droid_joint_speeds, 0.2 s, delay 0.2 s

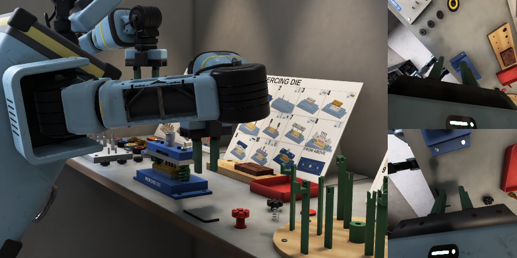R joints 130 45 -90 125 97 -91 -14, 417 -171 92, 0 0 -100, 100 6 0, 30. L joints 143 51 -81 114 -67 106 -68, 433 234 231, 0 0 -100, 70 -71 0, 40. Torso joints 323. Base. Camera -185 -1345 384, 43 89 -15, 90 -44 0

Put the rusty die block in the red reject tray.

[-0.06, -0.62, 0.04, -0.96, -0.05, -0.06, -0.33, 0.72, 0.00, 0.00, 0.00, 0.00, 0.00, 0.00, 0.00, 0.63, 0.000, 0.000, 0.000, 0.00]
